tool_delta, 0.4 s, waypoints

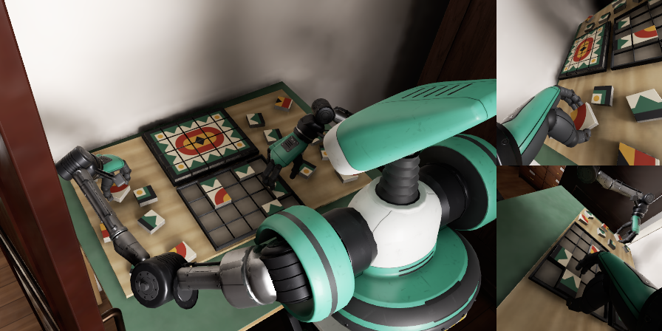R 163 1009 909, -2 100 0, -85 -2 -53, 57, tips 15 10 124, 24 83 126, 7 82 125, -10 41 65, -22 39 59. L -274 1013 854, 0 100 2, -38 2 -93, 45, tips 15 -16 124, 24 -76 125, 6 -76 125, -10 -40 59, -21 -40 53. Base. Camera 1070, 5 72 69, 100 -7 0

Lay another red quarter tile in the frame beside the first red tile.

R463440492500500498501t500500500i500500500m500500500r500499501l501500501 L581478491500501520485t502480496i499510498m500511497r499498497l500499498 B500500500
